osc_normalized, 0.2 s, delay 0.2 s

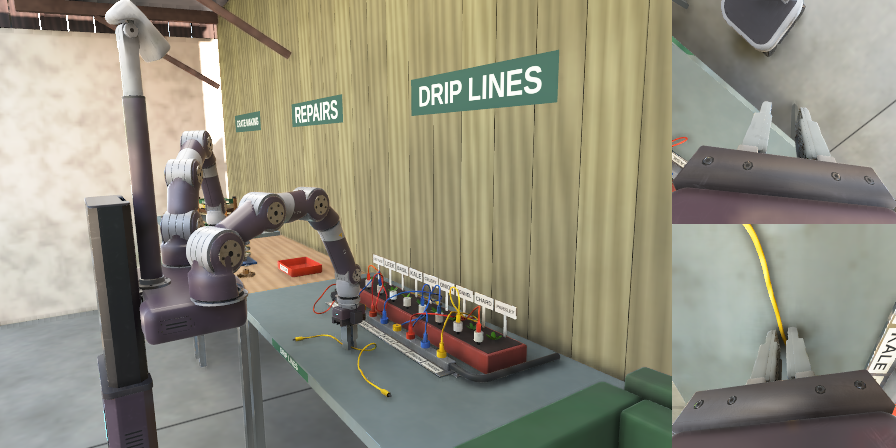R 483 -30 12, -2 -1 -100, 98 19 -2, 13. L 215 447 189, -11 -18 -98, -50 86 -10, 32. Base. Camera -213 -1299 636, 46 87 -17, 88 -47 -4

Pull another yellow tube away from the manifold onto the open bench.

[0.002, 0.002, 0.035, -0.005, -0.003, 0.002, -0.55, 0.005, 0.002, -0.002, 0.000, 0.000, 0.000, 0.31, 0.000, 0.000, 0.000]
